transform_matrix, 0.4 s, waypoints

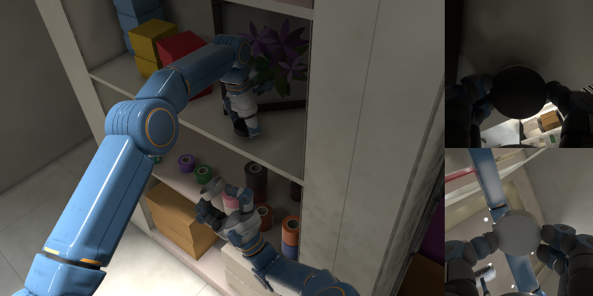R 410 258 42, -9 61 79, -54 64 -55, 44, tips 0 -34 108, 14 33 110, -14 33 110. L 631 393 38, 10 -3 -99, -35 -94 -1, 58, tips 0 41 115, 15 -38 117, -15 -39 117. Camera 107 -182 647, 45 60 -66, 73 -67 -10
right matrix: 0.837 -0.539 -0.091 0.410 0.476 0.637 0.607 0.258 -0.269 -0.551 0.790 0.042; gripper: 0.044; thumb: 0.000 -0.034 0.108; index: 0.014 0.033 0.110; middle: -0.014 0.033 0.110
left matrix: 0.931 -0.349 0.105 0.631 -0.348 -0.937 -0.034 0.393 0.110 -0.005 -0.994 0.038; gripper: 0.058; thumb: 0.000 0.041 0.115; index: 0.015 -0.038 0.117; middle: -0.015 -0.039 0.117

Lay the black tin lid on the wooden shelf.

right matrix: 0.838 -0.538 -0.093 0.409 0.476 0.637 0.606 0.258 -0.267 -0.552 0.790 0.042; gripper: 0.029; thumb: 0.000 -0.020 0.100; index: 0.012 0.020 0.105; middle: -0.013 0.021 0.105
left matrix: 0.933 -0.342 0.114 0.634 -0.341 -0.940 -0.024 0.394 0.115 -0.016 -0.993 0.024; gripper: 0.043; thumb: 0.000 0.023 0.110; index: 0.008 -0.021 0.112; middle: -0.009 -0.022 0.112
